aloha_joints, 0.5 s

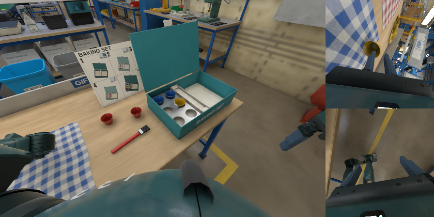R joints 63 81 -46 130 -83 105 -131, 321 -329 204, 1 0 -100, 0 -100 0, 110. L joints 65 98 -113 123 -163 102 55, 193 618 66, -10 91 -39, -6 39 92, 25. Torso joints 370. Base. Head 12 46. Camera 108 16 499, 68 14 -72, 20 -98 0
[1.129, 1.718, -1.966, 2.150, -2.843, 1.773, 0.957, 0.23, 1.093, 1.411, -0.803, 2.268, -1.442, 1.834, -2.295, 1.00, 0.370, 0.000, 0.000, 0.000, 0.201, 0.800]

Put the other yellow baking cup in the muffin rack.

[1.126, 1.718, -1.965, 2.128, -2.837, 1.754, 0.957, 0.20, 1.093, 1.411, -0.803, 2.268, -1.442, 1.834, -2.294, 1.00, 0.370, 0.000, 0.000, 0.000, 0.202, 0.800]
